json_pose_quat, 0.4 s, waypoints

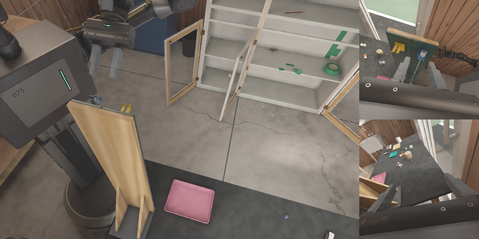R 405 -391 273, 89 28 -36, 26 -96 -11, 110. L 389 82 782, 37 -73 -58, -89 -45 0, 40. Base. Camera 791 -145 1171, -35 48 -81, 79 61 3
{"right": {"position": [0.405, -0.391, 0.273], "rotation": [0.118, -0.822, -0.077, -0.552], "gripper": 0.110}, "left": {"position": [0.389, 0.082, 0.782], "rotation": [0.242, 0.755, -0.466, 0.392], "gripper": 0.040}, "base": [0.000, 0.000, 0.000]}

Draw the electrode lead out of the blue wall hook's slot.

{"left": {"position": [0.392, 0.068, 0.774], "gripper": 0.037}, "base": [0.000, 0.000, 0.001]}
